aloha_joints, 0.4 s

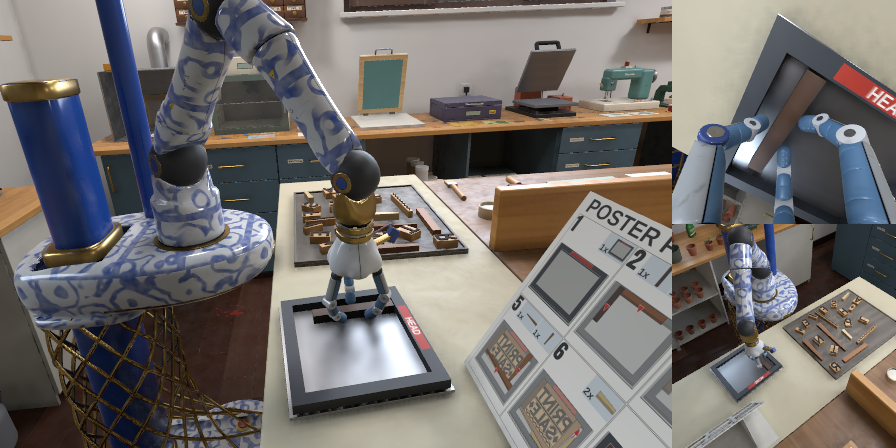R joints 47 32 7 112 1 41 45, 379 -253 27, -1 11 -99, 7 -99 -12, 39, tips 0 -28 147, 24 14 146, -24 14 147. Torso joints 572. Base. Camera 298 -879 452, 8 92 -39, 99 -11 -4
[0.823, 0.564, 0.131, 1.959, 0.013, 0.708, 0.780, 0.28, 0.000, -0.028, 0.147, 0.024, 0.014, 0.146, -0.024, 0.014, 0.147, 0.572, 0.000, 0.000, 0.000]

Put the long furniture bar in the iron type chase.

[0.972, 0.693, 0.208, 1.771, 0.133, 0.978, 0.615, 0.28, 0.000, -0.028, 0.147, 0.023, 0.014, 0.146, -0.023, 0.014, 0.146, 0.572, 0.000, 0.000, 0.000]
